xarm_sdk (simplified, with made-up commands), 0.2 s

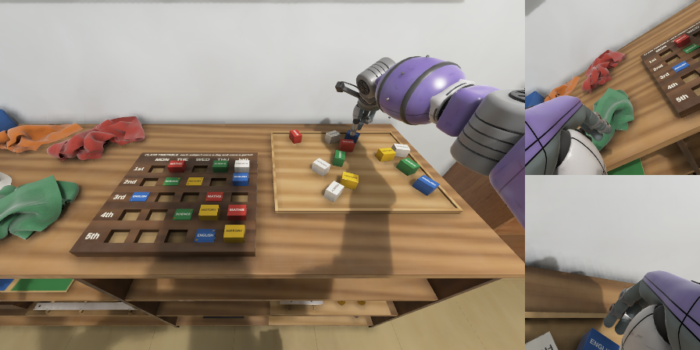R 715 -440 859, 0 0 -100, 70 -71 0, 40, tips 15 19 124, 24 74 126, 6 74 125, -10 40 66. L 299 474 993, 0 0 -100, -100 0 0, 96, tips 15 12 123, 21 -106 124, 4 -106 125, -13 -107 122. Base. Head -10 44. Camera 194 -14 1208, 70 -13 -70, -18 -98 0
right.set_servo_cartesian([715.1, -440.1, 859.3, 180.0, 0.1, 44.7])
right.set_gripper_position(358)
right.move_thumb(14.7, 18.7, 124.3)
right.move_index(23.7, 73.8, 125.7)
right.move_middle(6.4, 74.4, 125.1)
right.move_ring(-9.9, 40.2, 66.1)
left.set_servo_cartesian([299.5, 473.9, 993.0, 179.9, 0.0, -89.9])
left.set_gripper_position(850)
left.move_thumb(15.0, 12.0, 123.1)
left.move_index(21.1, -105.7, 124.2)
left.move_middle(4.0, -106.2, 125.3)
left.move_ring(-12.5, -106.9, 121.5)
base.move(0.0, 0.0, 0.0)
head.move(-10.2, 44.3)

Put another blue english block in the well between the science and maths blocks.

right.set_servo_cartesian([716.4, -439.7, 841.2, 179.9, 0.1, 44.7])
right.set_gripper_position(285)
right.move_thumb(14.7, 23.2, 124.7)
right.move_index(23.7, 67.7, 125.2)
right.move_middle(6.4, 69.6, 125.1)
right.move_ring(-9.9, 40.2, 66.2)
left.set_servo_cartesian([299.7, 473.8, 992.9, 179.9, 0.0, -89.9])
base.move(-0.1, -0.1, 0.0)
